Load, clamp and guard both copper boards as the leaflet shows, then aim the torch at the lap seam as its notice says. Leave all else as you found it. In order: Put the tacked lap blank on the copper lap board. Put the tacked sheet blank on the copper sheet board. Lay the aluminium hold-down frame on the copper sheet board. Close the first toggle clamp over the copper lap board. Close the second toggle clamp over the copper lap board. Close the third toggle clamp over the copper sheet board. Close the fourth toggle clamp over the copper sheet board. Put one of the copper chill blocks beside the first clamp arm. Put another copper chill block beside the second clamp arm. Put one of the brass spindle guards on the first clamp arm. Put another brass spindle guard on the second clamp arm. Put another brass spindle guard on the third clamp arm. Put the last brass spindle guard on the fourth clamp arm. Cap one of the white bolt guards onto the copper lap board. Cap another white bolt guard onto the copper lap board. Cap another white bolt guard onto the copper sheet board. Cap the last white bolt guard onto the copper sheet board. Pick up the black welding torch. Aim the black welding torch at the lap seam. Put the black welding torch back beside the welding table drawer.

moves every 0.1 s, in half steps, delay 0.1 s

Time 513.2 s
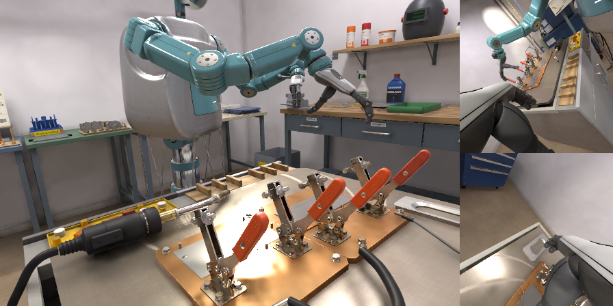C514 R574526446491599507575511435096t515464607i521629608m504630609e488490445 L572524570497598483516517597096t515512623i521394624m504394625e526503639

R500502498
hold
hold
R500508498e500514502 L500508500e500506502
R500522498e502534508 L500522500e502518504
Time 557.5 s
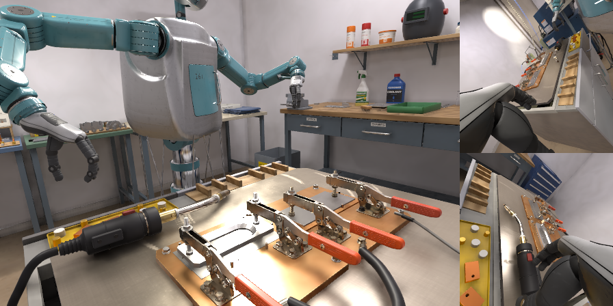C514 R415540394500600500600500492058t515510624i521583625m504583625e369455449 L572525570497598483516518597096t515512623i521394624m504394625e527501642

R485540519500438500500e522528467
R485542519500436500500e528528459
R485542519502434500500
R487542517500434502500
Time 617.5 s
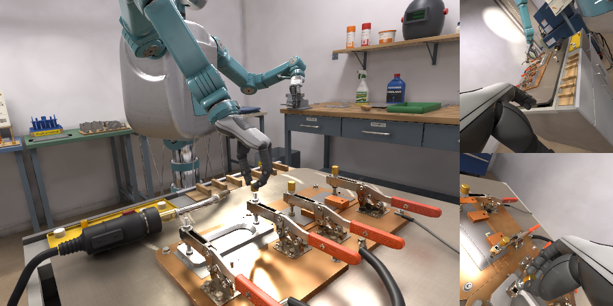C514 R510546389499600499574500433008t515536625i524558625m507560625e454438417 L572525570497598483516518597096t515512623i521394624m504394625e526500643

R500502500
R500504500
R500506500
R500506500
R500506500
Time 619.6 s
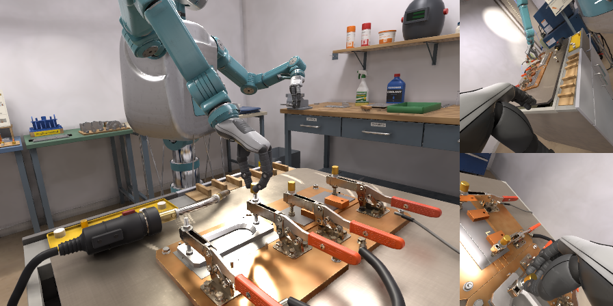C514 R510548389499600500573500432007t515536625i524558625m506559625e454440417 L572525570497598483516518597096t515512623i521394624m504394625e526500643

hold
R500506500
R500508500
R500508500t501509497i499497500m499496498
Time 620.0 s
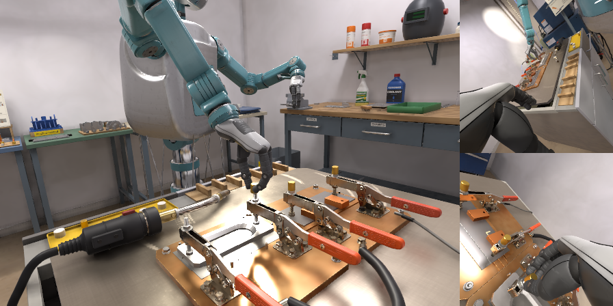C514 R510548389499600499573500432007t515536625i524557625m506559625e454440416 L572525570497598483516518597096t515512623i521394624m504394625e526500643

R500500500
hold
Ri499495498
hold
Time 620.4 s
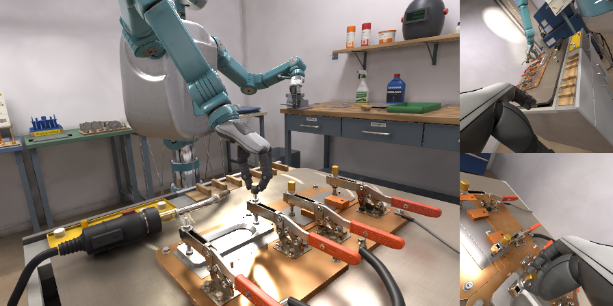C514 R510549389499600500573500432006t515537624i524559626m505559625e454440416 L572525570497598483516518597096t515512623i521394624m504394625e526500643

hold
hold
hold
R500500502
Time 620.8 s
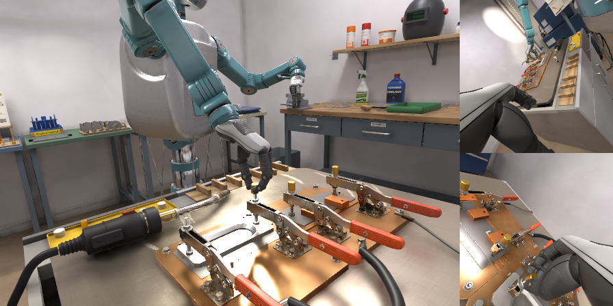C514 R510549389499600500573500432006t515537624i524558626m505559625e454440416 L572525570497598483516518597096t515512623i521394624m504394625e526500643

R498502502
hold
R500504500
R500504500
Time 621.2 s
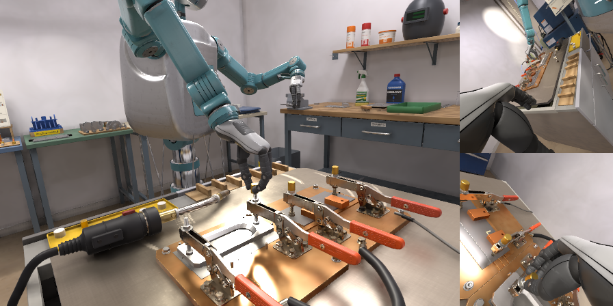C514 R510549389499600499573500432006t515537624i524558626m505559625e454440416 L572525570497598483516518597096t515512623i521394624m504394625e526500643

hold
hold
R498502502
hold
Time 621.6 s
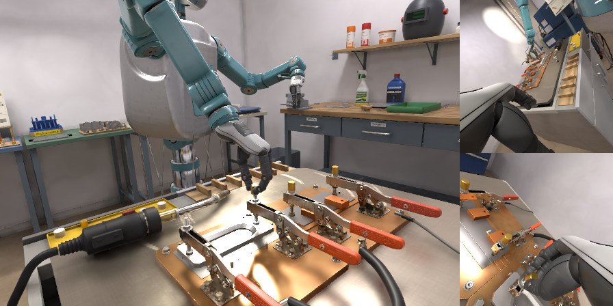C514 R510549389499600499573500432006t515537624i524558626m505559625e454441416 L572525570497598483516518597096t515512623i521394624m504394625e526500643

R500504502
hold
Rt500507498i499494498
hold
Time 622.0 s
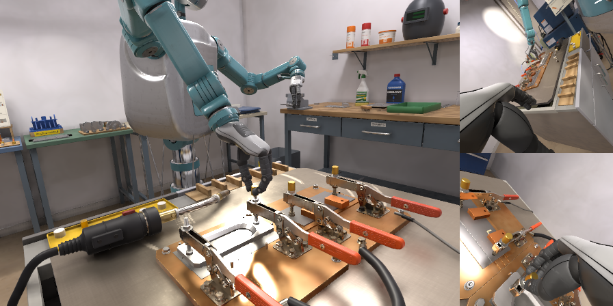C514 R510550389499600499573500432006t515537624i524558626m505559625e454441416 L572525570497598483516518597096t515512623i521394624m504394625e526500643

hold
hold
R500502500
hold
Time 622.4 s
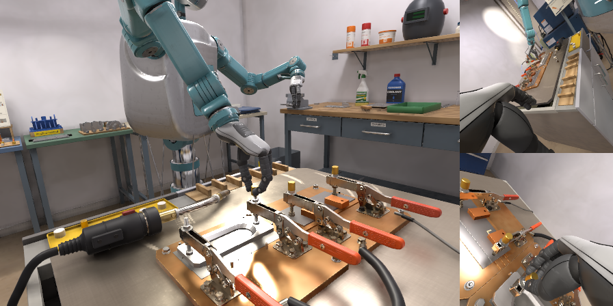C514 R510550389499600499573500432006t515537624i525558626m505559625e454441416 L572525570497598483516518597096t515512623i521394624m504394625e526500643

R500504500
R500504500
R500504500
R500504500
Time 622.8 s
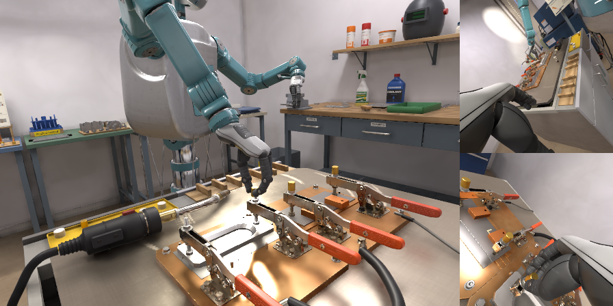C514 R510550389499600500573500432006t515537624i525558626m505559625e454442416 L572525570497598483516518597096t515512623i521394624m504394625e526500643

R500506500
hold
R500504500
hold
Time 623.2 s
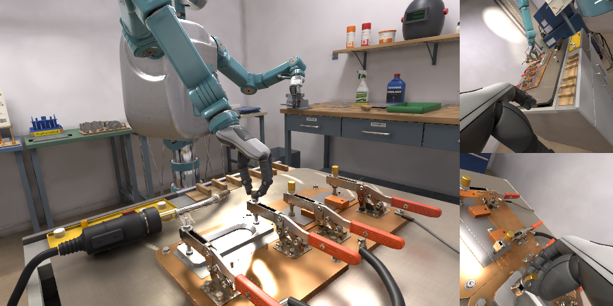C514 R510551389499600500573500432006t515537624i525558626m505559625e454443416 L572525570497598483516518597096t515512623i521394624m504394625e526500643

R500502500
hold
hold
Rt501505498i499497499m501497499
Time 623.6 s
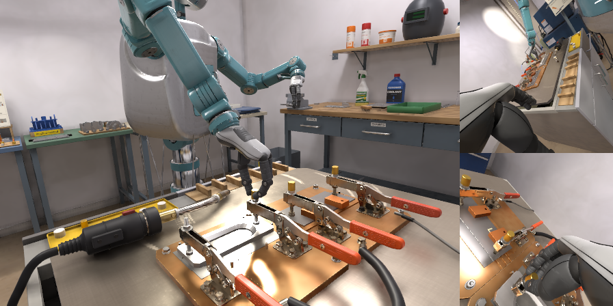C514 R510552389499600500573500432006t515537624i524557625m505559625e454443416 L572525570497598483516518597096t515512623i521394624m504394625e526500643

Rt500502500i500499500m500499500
Rt500499500i500501500m500501500
Rt500499500i500501500m499501500
Rt500498500i500502500m500502500
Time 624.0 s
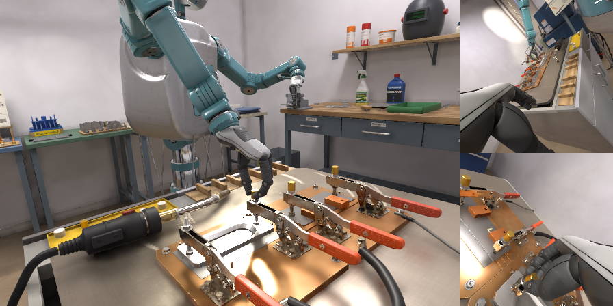C514 R510552389499600500573500432009t514535624i525559626m505560625e454443416 L572525570497598483516518597096t515512623i521394624m504394625e526500643

Rt500498500i500503500m500503500
Rt500494500i500507500m500506500
Ri499505500m500506500
Rt501496500m501503500
Rt501498500m501499500
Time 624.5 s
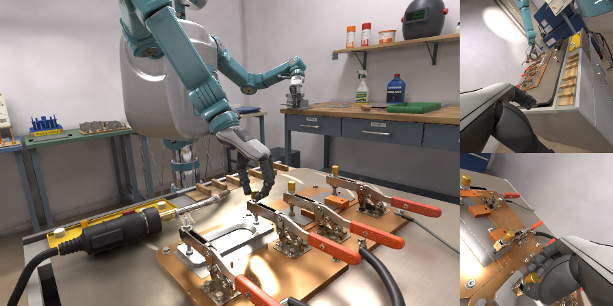C514 R510552389499600500573500432018t514531624i525564626m505565625e454443416 L572525570497598483516518597096t515512623i521394624m504394625e526500643

R498492500
R494466500500498500500m500499500
R482446503500494500500
R443460513500484500500
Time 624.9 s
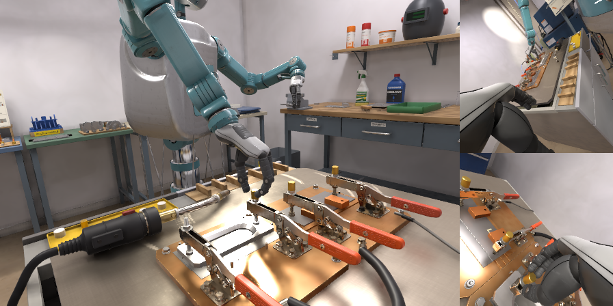C514 R509549389499600499574500433021t515529624i524565626m506565625e453441416 L572525570497598483516518597096t515512623i521394624m504394625e526500643

R409484522500474500500
R393500525502470500500
R395504527502470500500e386506502
R407508526500472500500e405508509
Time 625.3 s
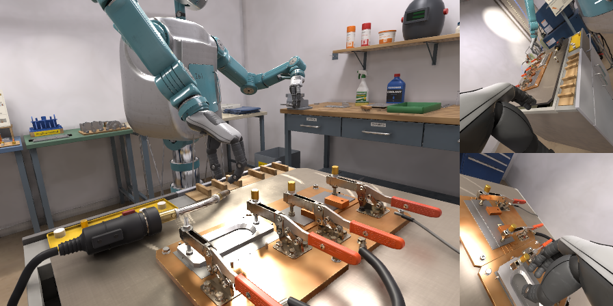C514 R493543392500600499584500445021t515529624i524565626m506565625e431437415 L572525570497598483516518597096t515512623i521394624m504394625e526500643

R417508522500476502500e417510514
R423510518502478502500
R431510517502480502500
R437512513500482502500
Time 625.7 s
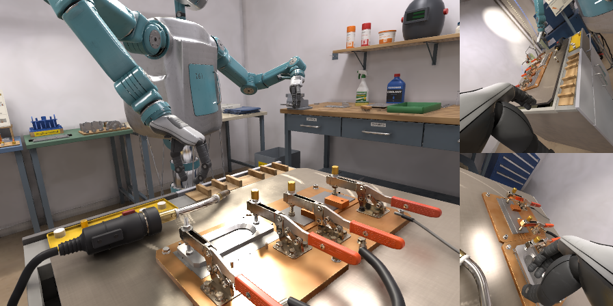C514 R475545397500600500593500462021t515529624i524565626m506565625e411439418 L572525570497598482516518597096t515512623i521394624m504394625e526500643

R441512513500484500500
R439512513500484500500
R437512515500482502500
R435514515500482502500
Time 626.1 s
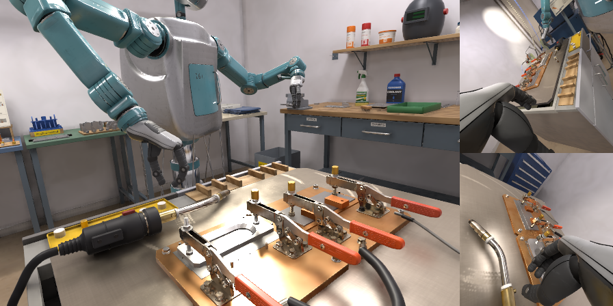C514 R464547400500600500596500473021t515529624i524565626m506565625e397443423 L572525570497598483516518597096t515512623i521394624m504394625e526500643

R431516517502480500500
R417520520502476500500
R403526523502472500500
R397530527500470500500
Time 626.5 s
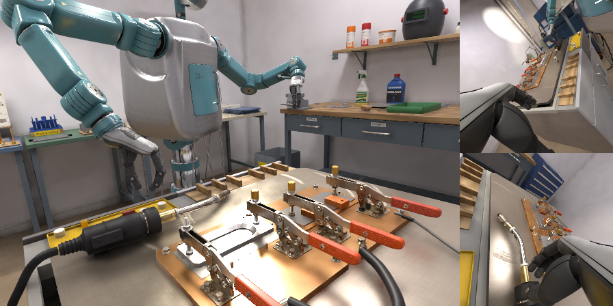C514 R446551404500600500600500490021t515529624i524565626m506565625e384449431 L572525570497598483516518597096t515512623i521394624m504394625e526500643

R397532527500468500500
R397534527502468500500
R397536525502468502500
R399540523500468502500
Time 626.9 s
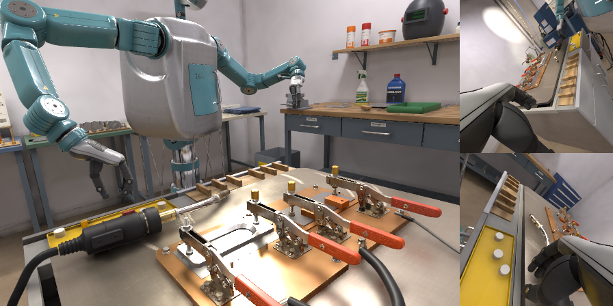C514 R424558410500600500599500514021t515529624i524565626m506565625e375455440 L572525570497598483516518597096t515512623i521394624m504394625e526500643

R407542522500470502500e485536521
R425540518500476500500e489538517
R447532513500482500500e498528506
R474516507e500512502
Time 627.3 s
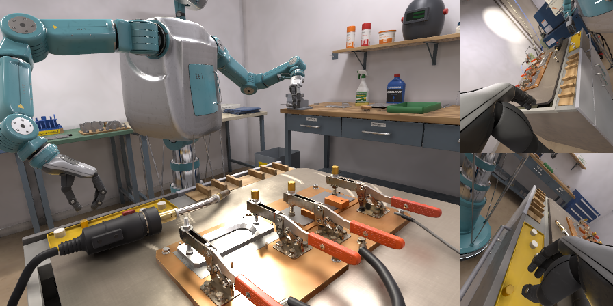C514 R405566415501600500594500534021t515529624i524565626m506565625e371463445 L572525570497598483516518597096t515512623i521394624m504394625e526500643

Re500504500
R500500500
hold
R500506500
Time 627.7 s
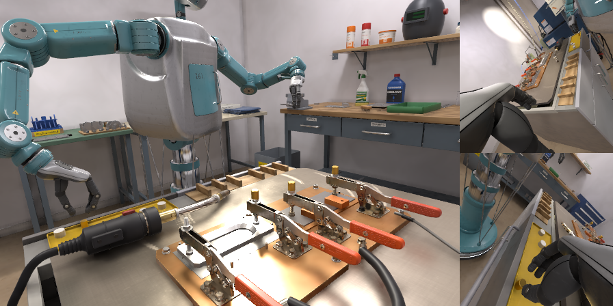C514 R401568416500600500592500538021t515529624i524565626m506565625e371465445 L572525570497598483516518597096t515512623i521394624m504394625e526500643

R502522500e498526506
R502536502e490560532
R502538502e490570538
R500530502e497554528
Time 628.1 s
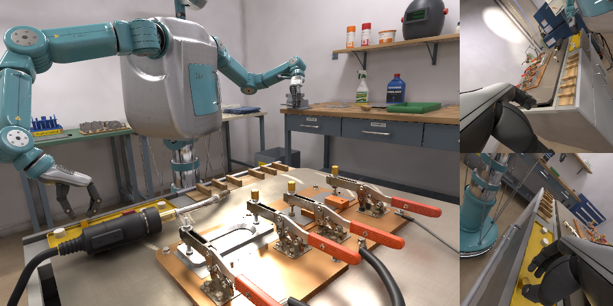C514 R402572416500600500592500538021t515529624i524565626m506565625e371471447 L572525570497598483516518597096t515512623i521394624m504394625e526500642

R500516500500500502500e499528514
Re500508504
hold
hold
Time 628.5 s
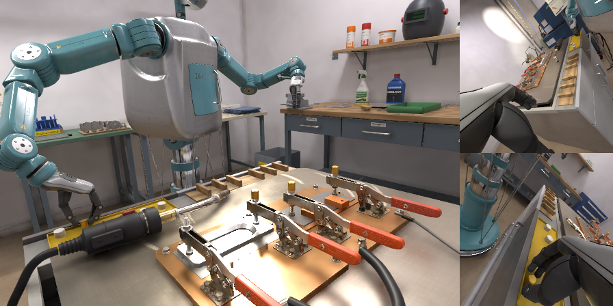C514 R401576416499600500592501538021t515529624i524565626m506565625e370478451 L572525571497598483516518597096t515512623i521394624m504394625e526500642

Rt500503500i500495500m500497500
Rt500504500i500494500m500496500
R500504502i500494499m500495500
Rt499505500i500493499m500495500
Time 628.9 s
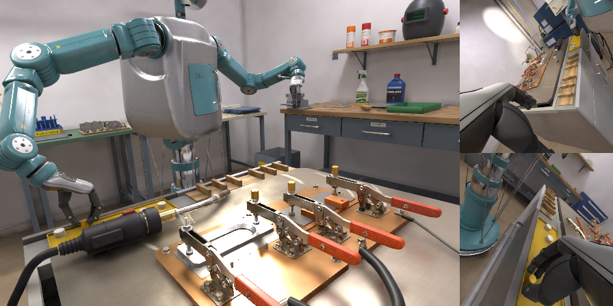C514 R401576416499600500592501538018t516530624i524562626m506563625e370478451 L572525571497598483516518597096t515512623i521394624m504394625e526500642

Rm500495500
Rt499506500i500494500m500495500
Rt500502499i500501500m500499500
Rt501506498i500500499m500499499
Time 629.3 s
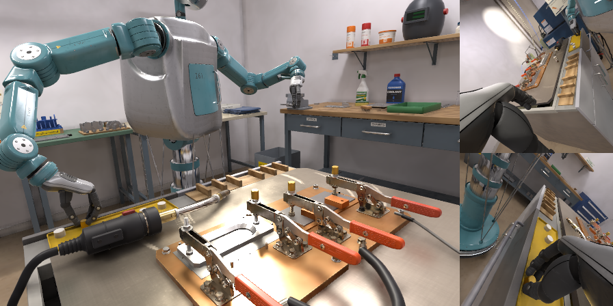C514 R402576416499600500592501538010t515532625i524555625m506558626e370478451 L572525571497598483516518597096t515512623i521394624m504394625e526500642

Rt501510497i499498499m500497498
Ri499497499m500496498
Ri499496499m500495498
hold
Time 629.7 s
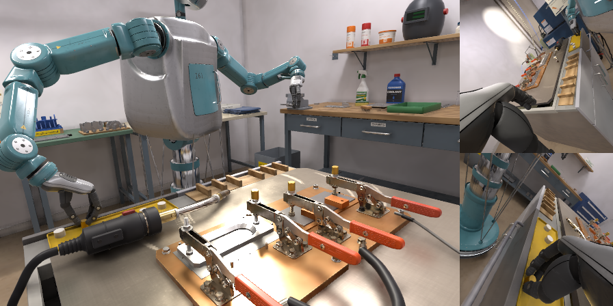C514 R402576416500600500592500538008t515534624i524556625m506558625e370478451 L572525570497598483516518597096t515512623i521394624m504394625e526500642

hold
hold
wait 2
R500494498
R502468496
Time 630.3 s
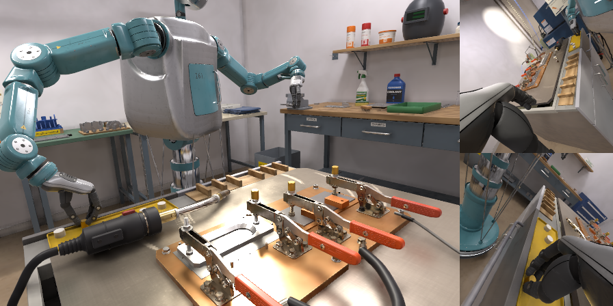C514 R402576416500600500593500538008t515533624i524556625m507558625e370478451 L572525570497598483516518597096t515512623i521394624m504394625e526500642

R517442489500504500500
R543438472500516500500
R566446455500526500500e503470484
R577452448500530500500e509480476
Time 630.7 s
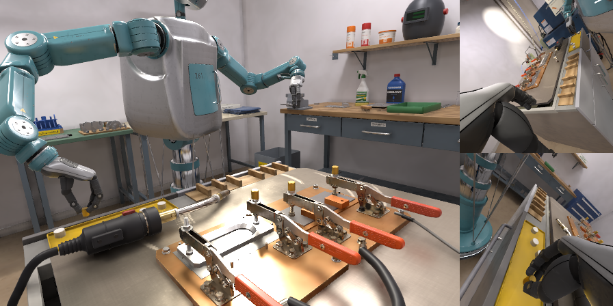C514 R408565412499600500595501531008t515533624i524556625m507558625e369470450 L572525571497598483516518597096t515512623i521394624m504394625e526500642

R579454446500530498500
R579454446500530498500
R579456446500530500500
R581458446500530500500e528476461
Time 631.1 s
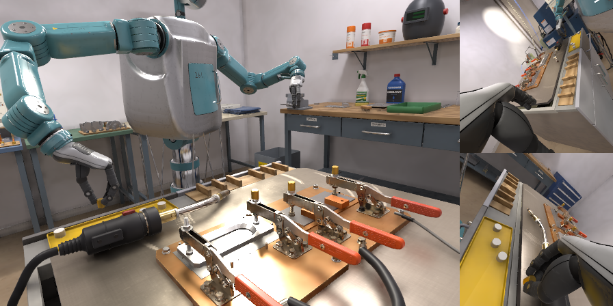C514 R425555400499600501600501509008t515533624i524556625m507558625e372465444 L572525570497598483516518597096t515512623i521394624m504394625e526500642

R581462444498530500500
R583464444498530498500
R583466444500530498500
R583470442500530500500
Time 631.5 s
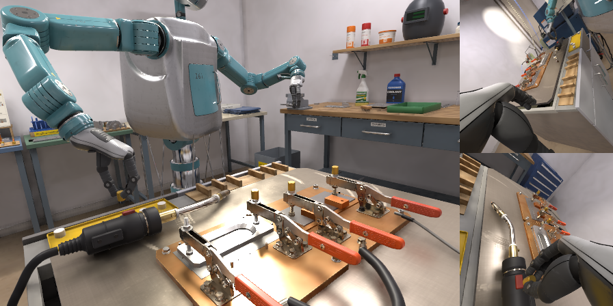C514 R442547388500600501599500486008t515533624i524556625m507558625e379459435 L572525570497598483516518597096t515512623i521394624m504394625e526500643

R583474442498530500500e554488455
R585480442498530500500e558498457
R587486442500530500500
R587494442500530500500
